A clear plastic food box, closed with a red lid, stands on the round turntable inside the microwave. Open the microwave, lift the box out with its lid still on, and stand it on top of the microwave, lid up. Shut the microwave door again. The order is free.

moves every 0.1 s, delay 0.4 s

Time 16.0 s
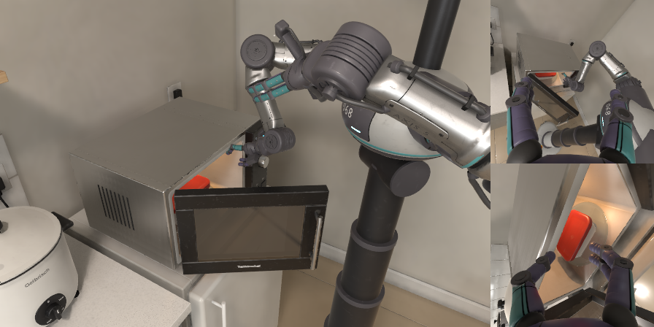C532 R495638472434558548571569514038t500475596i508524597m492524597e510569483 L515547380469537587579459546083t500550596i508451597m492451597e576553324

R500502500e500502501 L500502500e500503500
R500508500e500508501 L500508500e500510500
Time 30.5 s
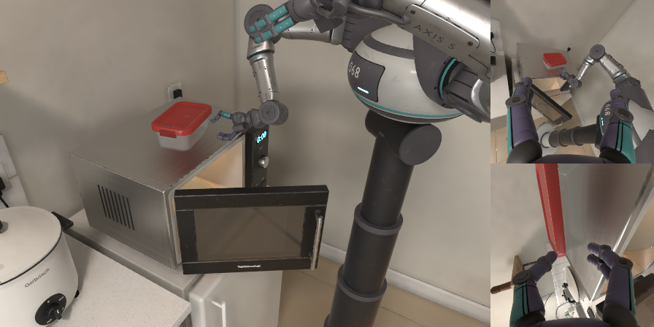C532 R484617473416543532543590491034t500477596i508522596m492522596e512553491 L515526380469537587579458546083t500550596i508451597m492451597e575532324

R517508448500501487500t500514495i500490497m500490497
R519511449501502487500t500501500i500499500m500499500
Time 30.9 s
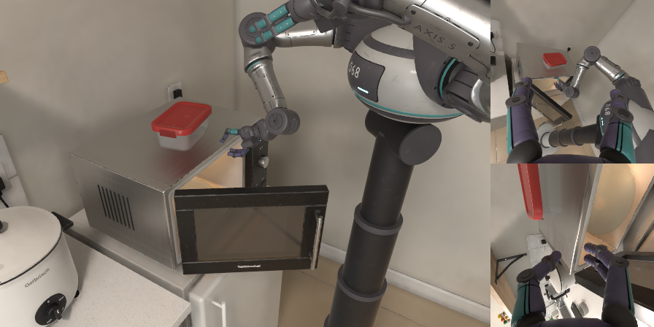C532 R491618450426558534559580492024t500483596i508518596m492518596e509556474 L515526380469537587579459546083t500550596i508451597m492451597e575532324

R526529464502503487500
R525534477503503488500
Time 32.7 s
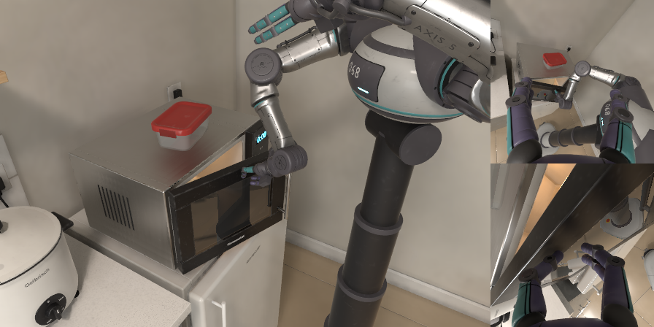C532 R503642455445565552581556517020t500484596i508515597m492515597e512572465 L515526380469537587579458546083t500550596i508451597m492451597e575532324

R490500509501494500500
R494499505
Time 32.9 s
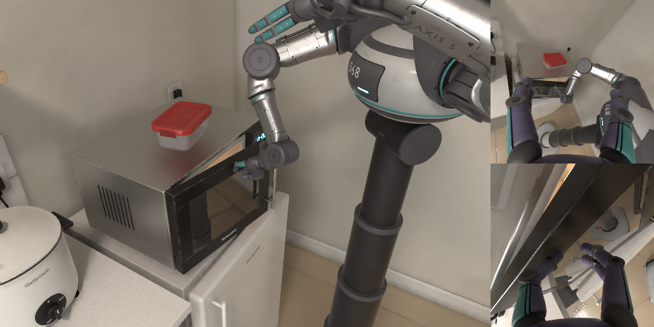C532 R497642462440564548579555527020t500484596i508515597m492515597e511569470 L515526380469537587579459546083t500550596i508451597m492451597e575532324

R497499502501499500500
Rt500496502
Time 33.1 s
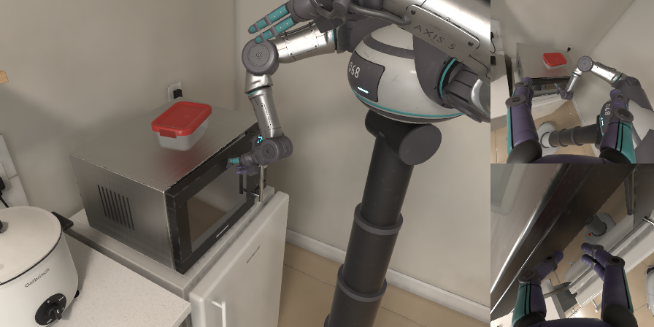C532 R493642466436562545577554534020t500484596i508515597m492515597e511567473 L515526380469537587579459546083t500550596i508451597m492451597e575532324

Rt500494502
R500500501t500492503i500501500m500501500
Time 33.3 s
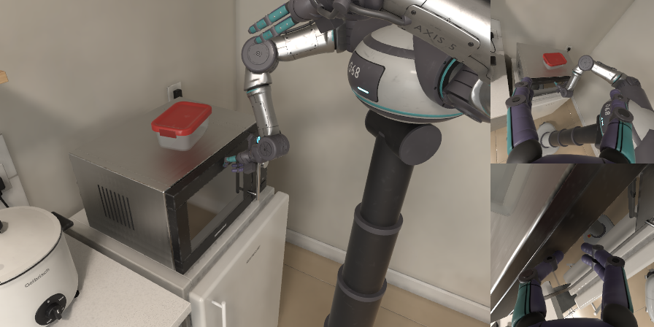C532 R491642467435562543576553538018t500486595i508515597m492515597e511566474 L515526380469537587579459546083t500550596i508451597m492451597e575532324

R504497499t500487503i500505500m500505500
R510493495t500481502i500508500m500508500
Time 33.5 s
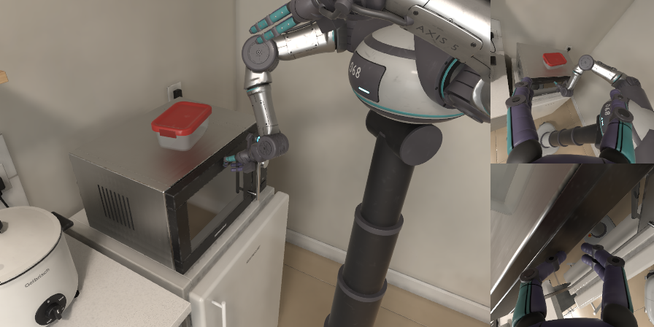C532 R490642467434562542575553539016t500488594i508515597m492515597e511566474 L515526380469537587579459546083t500550596i508451597m492451597e575532324

R517487489t500478500i500511500m500511500e498494494
R523483485t500488499e497492490
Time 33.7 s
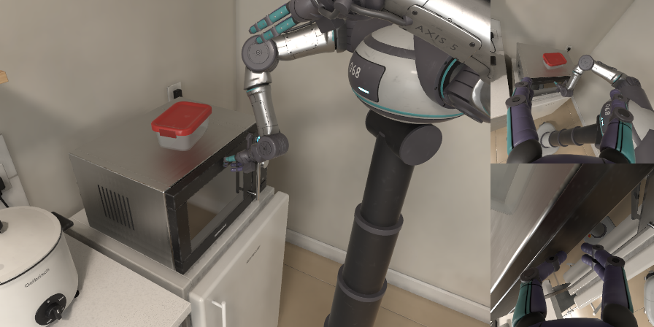C532 R490642467434562543575553539016t500488594i508515597m492515597e511566474 L515526380469537587579459546083t500550596i508451597m492451597e575532324

R526482484t500498499
R525483485t500504500
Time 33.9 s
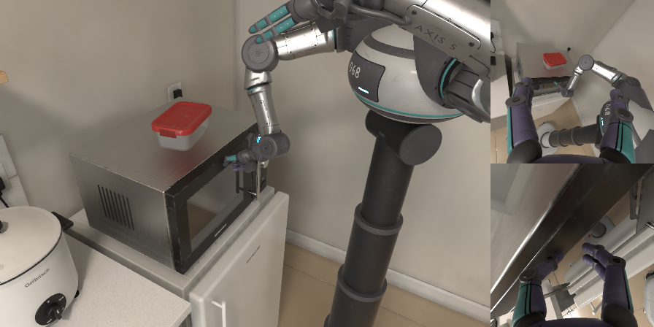C532 R492641467434562543575553539024t500482596i508518597m492518597e510566474 L515526380469537587579459546083t500550596i508451597m492451597e575532324

R519486489
R512491492t500503500m500501500
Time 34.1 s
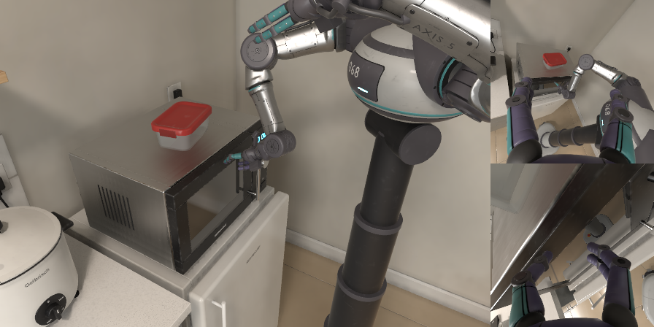C532 R496638465434562543575553539044t500469597i508524597m492524597e510565473 L515526380469537587579459546083t500550596i508451597m492451597e575532324

R506496496
hold
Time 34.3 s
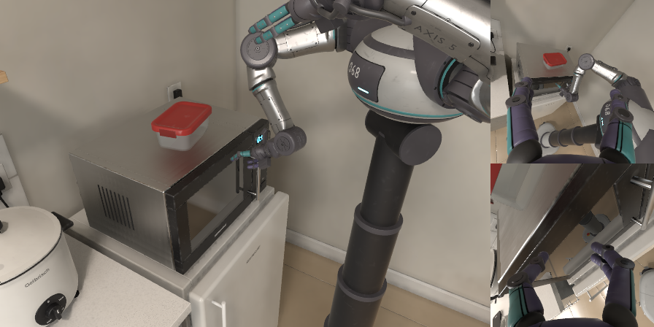C532 R502634461434562543575553539048t500468596i508527597m492527597e510564470 L515526380469537587579458546083t500550596i508451597m492451597e575532324

hold
hold
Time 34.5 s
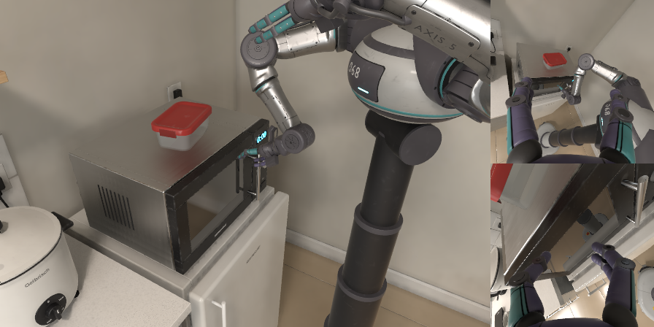C532 R505631459434562543575553539046t500470596i508527597m492527597e509563469 L515526380469537587579459546083t500550596i508451597m492451597e575532324

hold
hold
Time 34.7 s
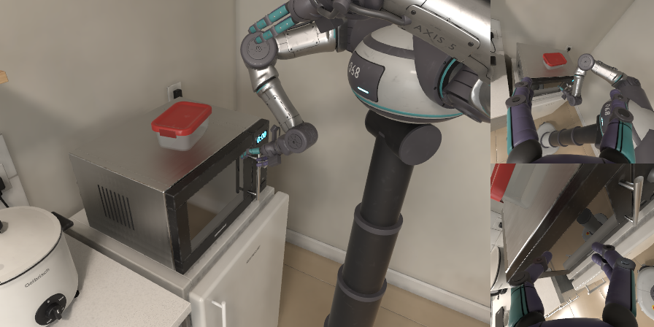C532 R506631458434562543575553539045t500471596i508527597m492527597e510563468 L515526380469537587579459546083t500550596i508451597m492451597e575532324

hold
hold
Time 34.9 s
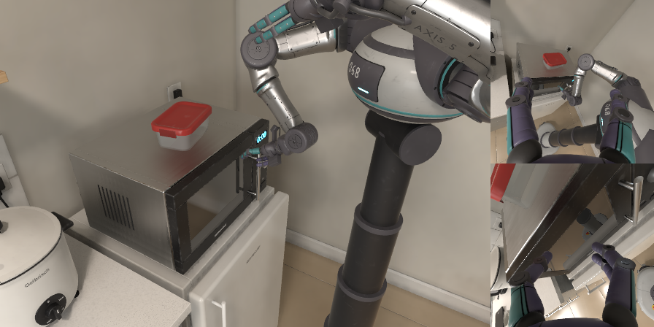C532 R506631458434562543575553539045t500471596i508527597m492528597e510563468 L515526380469537587579459546083t500550596i508451597m492451597e575532324

hold
hold
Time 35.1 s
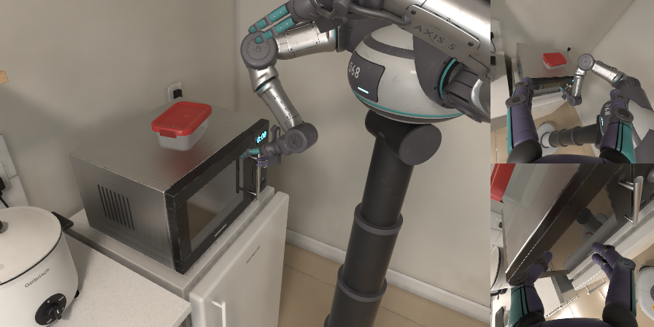C532 R506631458434562543575553539045t500471596i508527597m492528597e510563468 L515526380469537587579459546083t500550596i508451597m492451597e575532324

hold
hold
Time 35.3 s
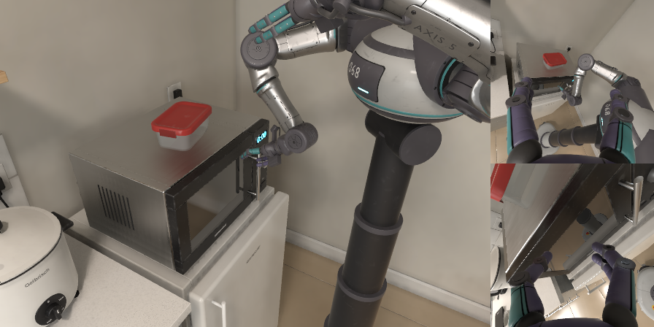C532 R506631458434562543575553539045t500471596i508527597m492528597e510563468 L515526380469537587579459546083t500550596i508451597m492451597e575532324

hold
hold
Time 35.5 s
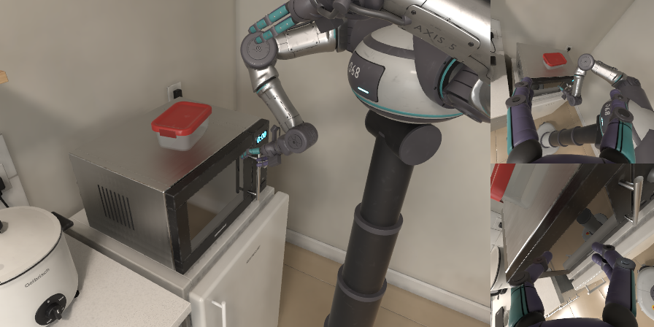C532 R506631458434562543575553539045t500471596i508527597m492528597e510563468 L515526380469537587579459546083t500550596i508451597m492451597e575532324

done
